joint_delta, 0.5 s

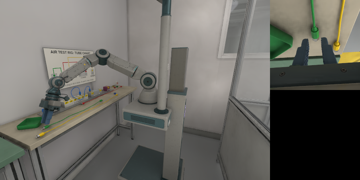R joints -13 61 54 85 137 -37 160, 478 513 41, -1 44 -90, -100 -4 -1, 23. Torso joints 467. Base. Camera -229 847 376, 42 -87 -25, -90 -43 -1

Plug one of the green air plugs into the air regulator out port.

R488522483495491519505500 B500500500
